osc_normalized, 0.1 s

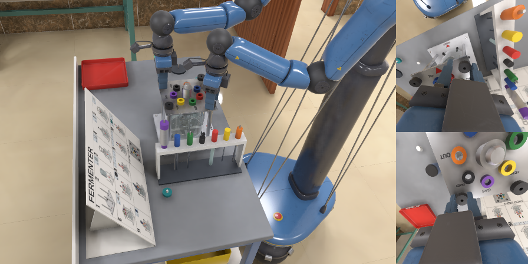R 615 -63 200, 0 -1 -100, 6 100 -1, 26. L 472 65 203, 0 0 -100, 53 84 0, 43. Base. Camera 778 895 959, -21 -66 -72, -97 24 7

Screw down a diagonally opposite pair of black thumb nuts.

[0.000, 0.000, 0.000, 0.000, 0.000, -0.314, 1.00, -0.002, 0.002, 0.000, 0.000, 0.000, -0.176, 0.94, 0.000, 0.001, 0.001]
